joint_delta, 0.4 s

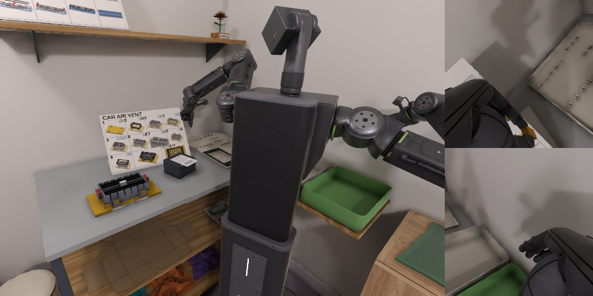R joints -40 68 66 140 106 -72 35, 325 -268 307, -11 51 -85, 98 18 -2, 81, tips 13 -10 103, 18 89 104, 3 90 105, -11 90 102, -24 88 86. L joints 120 9 109 122 -62 -51 -89, 303 572 195, 4 -7 -100, -54 -84 4, 2, tips 12 -27 104, 13 -48 106, 5 -37 55, -8 -33 50, -18 -33 45. Torso joints 732. Base. Camera -657 -159 578, 81 44 -40, 49 -87 4

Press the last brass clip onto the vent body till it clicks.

Rt500500500i500500500r500500500l500500500 L506522464526428582661498t501492498i501508497m500500500r500500500l501500500 B500500500
